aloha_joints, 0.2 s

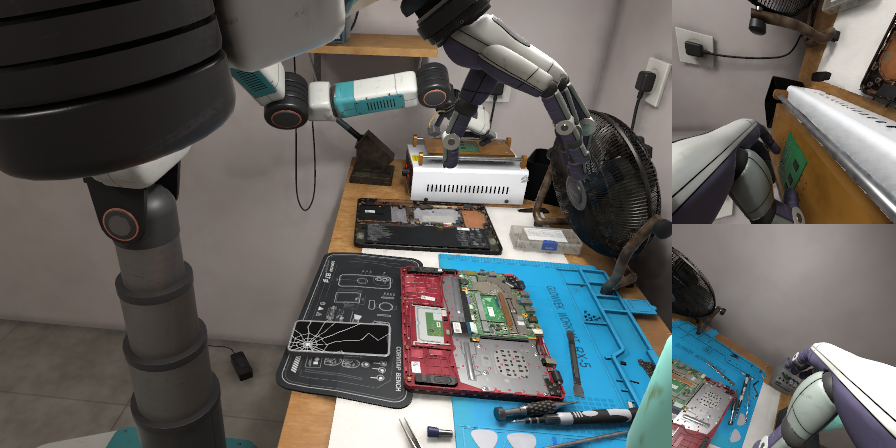R joints 96 56 -83 129 -123 89 -100, 489 -171 1087, 7 -1 -100, 99 -14 7, 93, tips 15 -10 122, 21 103 119, 4 105 123, -13 105 119, -28 101 98. L joints 20 42 -4 87 8 -63 -8, 559 548 866, 1 62 -78, -100 1 0, 29, tips 14 -15 107, 16 -81 108, 6 -36 87, -8 -32 78, -19 -32 71. Torso joints 421. Camera 370 -651 1252, -10 88 -46, 99 12 2
[0.346, 0.733, -0.064, 1.513, 0.146, -1.095, -0.143, 0.31, 0.014, -0.015, 0.107, 0.016, -0.081, 0.108, 0.006, -0.036, 0.087, -0.008, -0.032, 0.078, -0.019, -0.032, 0.071, 1.670, 0.972, -1.446, 2.251, -2.151, 1.558, -1.750, 1.00, 0.015, -0.010, 0.122, 0.021, 0.103, 0.119, 0.004, 0.105, 0.123, -0.013, 0.105, 0.119, -0.028, 0.101, 0.098, 0.421]

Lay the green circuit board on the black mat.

[0.345, 0.732, -0.065, 1.508, 0.144, -1.089, -0.142, 0.27, 0.016, -0.018, 0.106, 0.016, -0.077, 0.105, 0.006, -0.036, 0.086, -0.009, -0.032, 0.078, -0.018, -0.032, 0.071, 1.670, 0.970, -1.446, 2.249, -2.150, 1.559, -1.750, 1.00, 0.015, -0.010, 0.122, 0.021, 0.103, 0.119, 0.004, 0.105, 0.123, -0.013, 0.105, 0.119, -0.028, 0.101, 0.098, 0.421]
